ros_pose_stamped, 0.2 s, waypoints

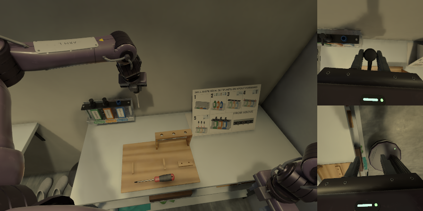R 325 -278 230, 2 -4 -100, -92 -38 0, 50. L 613 273 357, 44 16 -88, 35 -94 0, 31. Base. Head 16 47. Camera 133 22 810, 65 19 -73, 28 -96 0
right_pose: {position: {x: 0.3252, y: -0.2781, z: 0.2304}, orientation: {x: 0.831, y: -0.556, z: 0.020, w: 0.011}}
right_gripper: {position: 0.0502}
left_pose: {position: {x: 0.6131, y: 0.2735, z: 0.3574}, orientation: {x: -0.955, y: -0.172, z: -0.237, w: 0.042}}
left_gripper: {position: 0.0311}
base: {forward: 0.0000, left: 0.0000, turn_left: 0.000}
head: {pan: 0.280, tilt: 0.820}

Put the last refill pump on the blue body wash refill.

right_pose: {position: {x: 0.3254, y: -0.2777, z: 0.2306}, orientation: {x: 0.831, y: -0.556, z: 0.020, w: 0.011}}
left_pose: {position: {x: 0.6208, y: 0.3349, z: 0.3655}, orientation: {x: -0.956, y: -0.167, z: -0.237, w: 0.041}}
left_gripper: {position: 0.0262}
base: {forward: 0.0000, left: 0.0001, turn_left: 0.000}
